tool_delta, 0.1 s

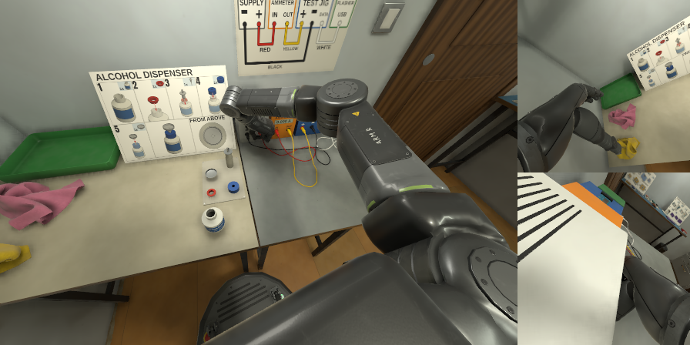R 30 478 544, -1 100 10, 98 0 17, 0, tips 18 36 105, 19 55 107, 7 45 63, -10 43 55, -22 42 51. L -524 34 162, 0 100 0, 40 0 -92, 96, tips 15 12 123, 21 -106 124, 4 -106 125, -13 -107 122, -28 -104 102. Base. Head -24 48. Camera 513, 3 79 61, 100 -3 0

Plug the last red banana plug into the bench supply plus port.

R502499500500500500501t503518490i504481485m500500500r500500500l501500500 L500500500 B500500500
